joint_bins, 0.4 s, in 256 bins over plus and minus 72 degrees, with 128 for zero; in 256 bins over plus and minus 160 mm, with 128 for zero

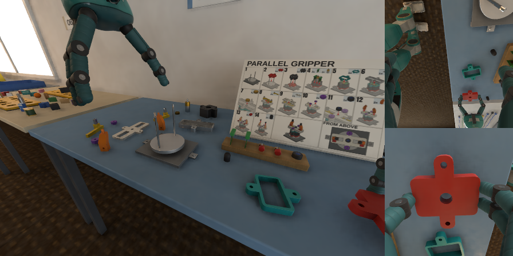R joints 78 54 -74 103 -100 81 59, 452 -162 53, 1 -1 -100, -99 -13 -1, 79, tips 0 -52 146, 12 44 146, -12 44 147. L joints 75 96 -55 128 -65 74 45, 344 254 225, 0 -30 -95, 100 -7 3, 126, tips 0 75 145, 12 -74 147, -12 -74 147. Torso joints 475. Base. Head 30 26. Camera 188 46 259, 78 45 -44, 50 -87 0

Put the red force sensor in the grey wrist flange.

128 131 129 132 129 129 126 130 128 128 128 128 128 128 128 128 128 128 128 128 128 128 128 128 255 128 128 128 128 128 128 128 128 128 128 128 128 128 128 128
